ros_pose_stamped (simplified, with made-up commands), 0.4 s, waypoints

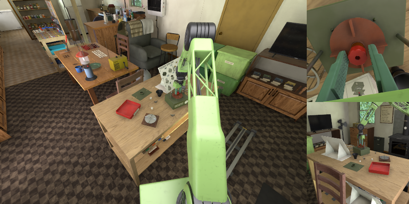R 930 -185 121, 0 0 -100, -37 93 0, 36. Base. Head -8 43. Camera 22 183 892, 72 -10 -68, -14 -99 0
pose: {position: {x: 0.9299, y: -0.1850, z: 0.1212}, orientation: {x: 0.188, y: -0.982, z: -0.002, w: 0.001}}
gripper: {position: 0.0360}
base: {forward: 0.0000, left: 0.0000, turn_left: 0.000}
head: {pan: -0.140, tilt: 0.752}

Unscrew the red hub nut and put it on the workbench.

pose: {position: {x: 0.9299, y: -0.1850, z: 0.1211}, orientation: {x: 0.188, y: -0.982, z: -0.002, w: 0.001}}
gripper: {position: 0.0150}
head: {pan: -0.142, tilt: 0.751}
